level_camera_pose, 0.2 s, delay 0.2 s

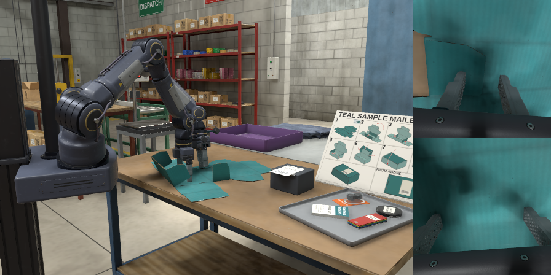R -97 428 1405, 0 100 0, 38 0 -93, 109. L -22 415 1515, 11 97 -24, 37 -26 -89, 44. Base. Camera 443, 0 19 98, 100 2 0
R476607601500600500538500407109 L495604629511597476537474411044 B500500500

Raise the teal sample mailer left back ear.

R476609601500600500538500408110 L493598633506598484538483409041
